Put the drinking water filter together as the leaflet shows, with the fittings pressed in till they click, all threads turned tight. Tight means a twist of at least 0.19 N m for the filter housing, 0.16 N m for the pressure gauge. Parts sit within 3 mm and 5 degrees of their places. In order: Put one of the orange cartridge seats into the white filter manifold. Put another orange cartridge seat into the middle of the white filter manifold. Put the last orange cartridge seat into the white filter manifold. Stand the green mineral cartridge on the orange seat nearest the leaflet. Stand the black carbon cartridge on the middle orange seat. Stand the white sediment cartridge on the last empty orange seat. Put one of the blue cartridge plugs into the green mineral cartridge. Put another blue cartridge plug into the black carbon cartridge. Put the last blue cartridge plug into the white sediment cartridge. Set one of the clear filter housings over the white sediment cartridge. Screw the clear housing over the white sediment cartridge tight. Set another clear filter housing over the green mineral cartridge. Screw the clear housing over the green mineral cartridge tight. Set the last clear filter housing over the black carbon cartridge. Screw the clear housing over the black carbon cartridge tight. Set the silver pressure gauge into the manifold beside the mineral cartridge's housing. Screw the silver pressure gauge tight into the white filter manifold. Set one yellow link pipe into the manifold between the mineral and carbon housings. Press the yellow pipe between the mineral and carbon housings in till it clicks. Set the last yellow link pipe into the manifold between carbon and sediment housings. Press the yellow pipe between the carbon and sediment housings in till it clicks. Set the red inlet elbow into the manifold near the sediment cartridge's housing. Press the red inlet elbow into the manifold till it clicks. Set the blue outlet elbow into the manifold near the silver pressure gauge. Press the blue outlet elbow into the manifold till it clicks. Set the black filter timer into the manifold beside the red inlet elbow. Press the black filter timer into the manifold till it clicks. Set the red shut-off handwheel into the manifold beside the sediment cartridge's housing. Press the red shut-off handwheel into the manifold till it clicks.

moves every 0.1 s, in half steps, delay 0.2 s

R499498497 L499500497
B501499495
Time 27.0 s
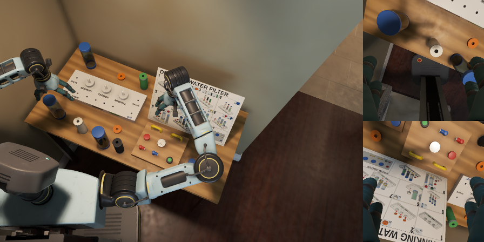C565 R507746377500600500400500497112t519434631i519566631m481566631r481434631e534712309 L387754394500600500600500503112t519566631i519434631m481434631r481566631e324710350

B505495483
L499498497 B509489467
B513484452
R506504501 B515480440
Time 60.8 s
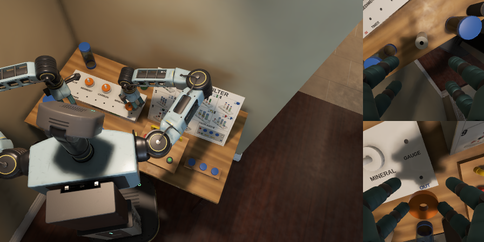C565 R460796409500600500576500435054t519465631i519535631m481527631r481473630e531719389 L400753386500600500557500418060t519538631i519462631m481462631r481538631e329707358

R491500516
R482502536
R468504569
R457506595
R449506613
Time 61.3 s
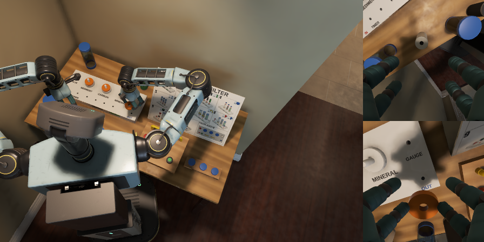C565 R458797414500600500576499435054t519465631i519535631m481527631r481473630e528720391 L400753386500600500557500418060t519538631i519462631m481462631r481538631e329707359

R448508615
R457516595
R471524564
R483522534
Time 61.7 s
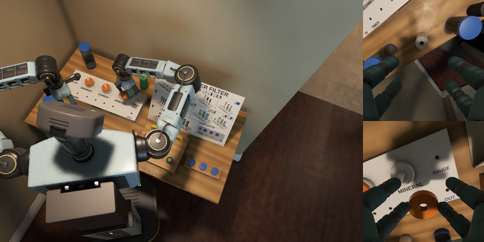C565 R451798430501600499576499435054t519465631i519535631m481527631r481473630e515723397 L399753386500600500557500418060t519538631i519462631m481462631r481538631e329707358

hold
hold
hold
hold
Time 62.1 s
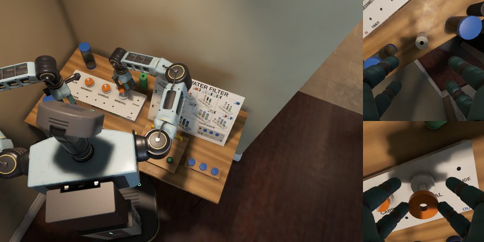C565 R448801436500600500576500435054t519465631i519535631m481527631r481473630e511725399 L399753386500600500557500418060t519538631i519462631m481462631r481538631e329707358

R499514497
R500528496
R500536496
R500538496
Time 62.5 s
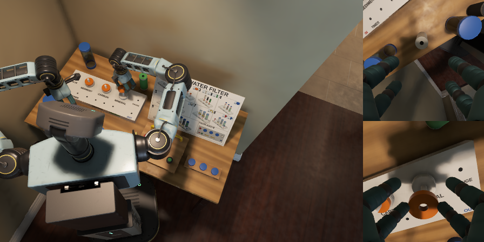C565 R448804436500600500576500435054t519465631i519535631m481527631r481473630e511726399 L399753386500600500557500418060t519538631i519462631m481462631r481538631e329707358

R501542498
R502546496
R501544498e485518504
R501536498
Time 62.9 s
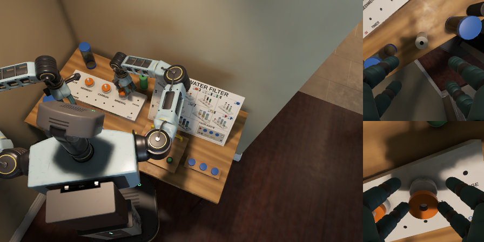C565 R448811436500600500576500435054t519465631i519535631m481527631r481473630e510729399 L399753386500600500557500418060t519538631i519462631m481462631r481538631e329707358

R501522498
hold
hold
hold
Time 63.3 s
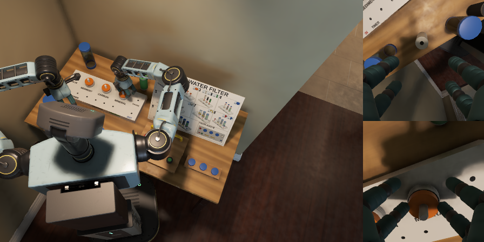C565 R448815436500600500576500435054t519465631i519535631m481527631r481473630e509730399 L399753386500600500557500418060t519538631i519462631m481462631r481538631e329708358

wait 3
R501502498
hold
hold
Rm500496499r500504499
Rm500501500r500499500
R501500498501498498500t500498500i500502500m500502500r500498500
Rt500495500i500505500m500504500r500496500
Rt500497500i500503500m500504500r500496500
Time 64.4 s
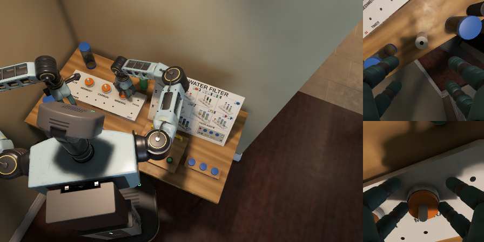C565 R448815436500600500576500435055t519464631i519535631m481528631r481472630e509730399 L399753386500600500557500418060t519538631i519462631m481462631r481538631e329708358

R501494498500500500500t500499500m500507500r500493500
R503478499m500508500r500493500
R507456503
R527432518r500496501
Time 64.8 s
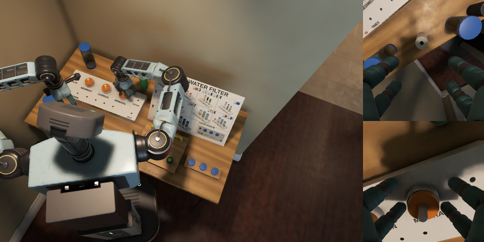C565 R448814436501600500576499435060t519462631i519538631m481534631r481466630e509730399 L399753386500600500557500418060t519538631i519462631m481462631r481538631e329708358

R548414536500498500500
R568404553
R582404562500496500500
R589408567500496500500
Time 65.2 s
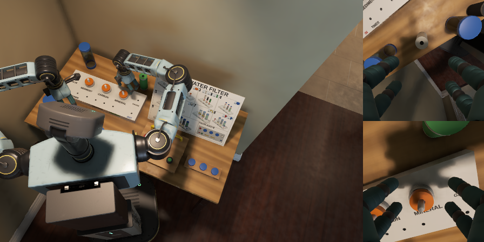C565 R454802441500600500577500436060t519462631i519538631m481537631r481462631e514725398 L399753386500600500557500418060t519538631i519462631m481462631r481538631e329708358

R586420563500496500500
R565460547
R536504527
R516524509
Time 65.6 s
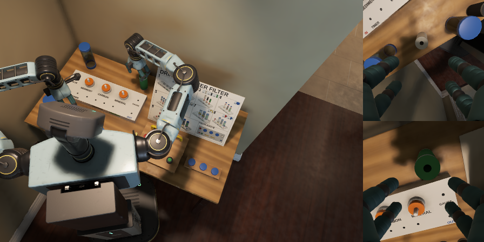C565 R467789451500600500578500437060t519462631i519538631m481537631r481462631e519721396 L400753386500600500557500418060t519538631i519462631m481462631r481538631e329708358

hold
hold
R501500498
hold
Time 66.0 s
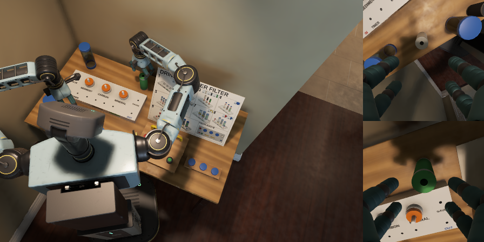C565 R469792452500600500578500437060t519462631i519538631m481537631r481462631e519723396 L399753386500600500557500418060t519538631i519462631m481462631r481538631e329708358

hold
R500516500t500505500i500495500m500495500r500505500
R500534500
R502554501t500505500i500495500m500495500r500505500
R503562499t500505500i500495500m500495500r500505500e489524506
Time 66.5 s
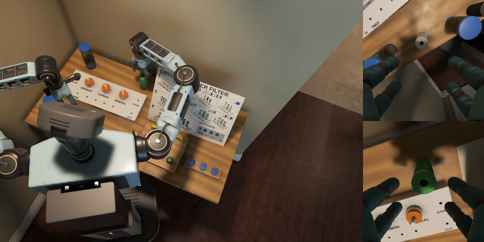C565 R469795453500600500578500437053t519466631i519535631m481534631r481465631e519724396 L399753386500600500557500418060t519538631i519462631m481462631r481538631e329708358

R501562498i500493499m500493499r500507499e486524507
R501554498t500515497i500477495m500478495r500523495e486520507
R499536497t500505499i500492499m500493499r500508499
Rt500498501i500504501m500504501r500496501
